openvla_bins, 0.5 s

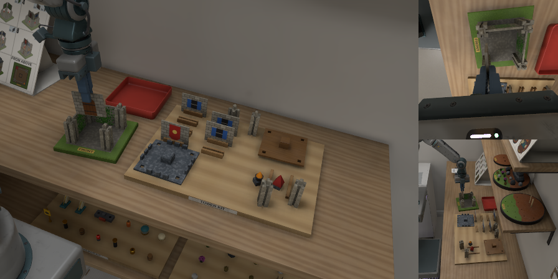R -293 -105 918, -1 79 62, 20 -60 77, 3. Camera 685, 9 -77 -63

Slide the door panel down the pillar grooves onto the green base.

121 135 130 129 127 127 0
